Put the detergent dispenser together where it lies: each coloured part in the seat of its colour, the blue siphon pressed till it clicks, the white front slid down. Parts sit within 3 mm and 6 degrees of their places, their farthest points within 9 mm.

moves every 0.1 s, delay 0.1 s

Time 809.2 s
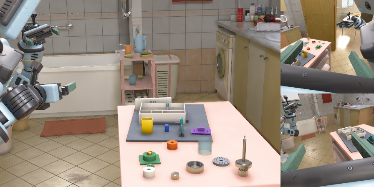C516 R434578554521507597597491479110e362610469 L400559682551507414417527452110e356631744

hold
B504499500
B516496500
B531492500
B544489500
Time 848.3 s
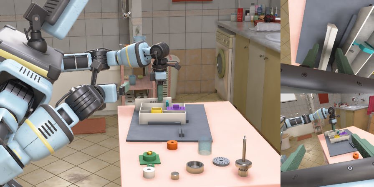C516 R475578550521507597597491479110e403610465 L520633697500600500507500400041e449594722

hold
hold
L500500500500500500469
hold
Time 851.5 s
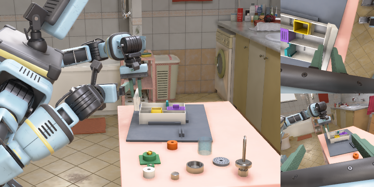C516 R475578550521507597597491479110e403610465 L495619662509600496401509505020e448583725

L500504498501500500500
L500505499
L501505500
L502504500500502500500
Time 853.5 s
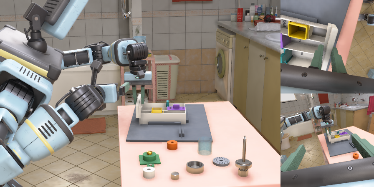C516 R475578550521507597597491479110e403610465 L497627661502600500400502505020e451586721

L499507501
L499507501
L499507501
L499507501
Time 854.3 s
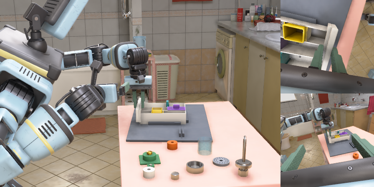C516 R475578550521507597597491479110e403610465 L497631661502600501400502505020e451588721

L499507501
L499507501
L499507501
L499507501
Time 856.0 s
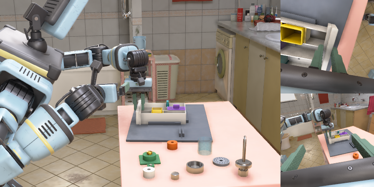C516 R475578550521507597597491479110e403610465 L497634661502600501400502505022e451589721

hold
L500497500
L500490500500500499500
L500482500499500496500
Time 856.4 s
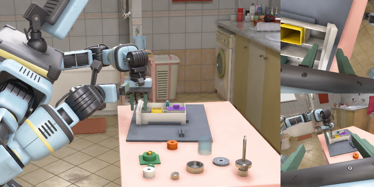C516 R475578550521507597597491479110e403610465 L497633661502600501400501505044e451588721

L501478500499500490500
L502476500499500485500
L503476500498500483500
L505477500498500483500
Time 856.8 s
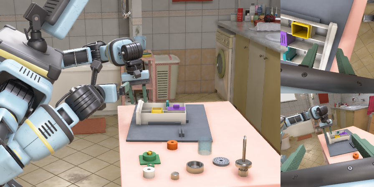C516 R475578550521507597597491479110e403610465 L497625661515599500401515505044e449585724

L506479500499500485500
L506482499499500488500
L503489499
L501497500500500498500
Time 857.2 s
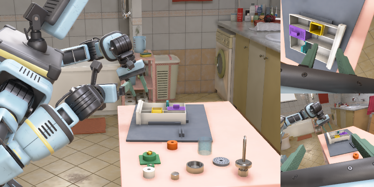C516 R475578550521507597597491479110e403610465 L500615661537593498407537504044e445582727

hold
hold
hold
hold
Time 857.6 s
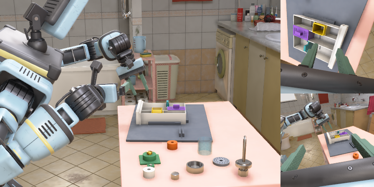C516 R475578550521507597597491479110e403610465 L500614661539592498408539505044e445582728

hold
hold
hold
hold
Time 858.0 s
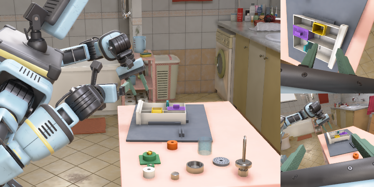C516 R475578550521507597597491479110e403610465 L500614661539592498408539504044e445582728

hold
hold
hold
hold
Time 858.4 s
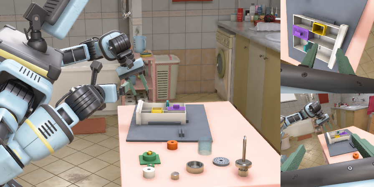C516 R475578550521507597597491479110e403610465 L500614661539592498408539504044e445582728

done
